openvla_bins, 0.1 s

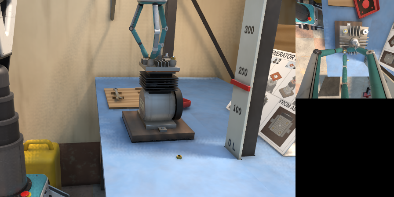R 10 -134 821, -1 94 34, 96 10 -25, 19, tips 0 -16 199, 14 8 199, -14 8 199. Camera 1121, 5 -96 -29

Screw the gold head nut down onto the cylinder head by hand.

128 130 128 128 86 113 16 128 128 128 128 128 128 128 128 128
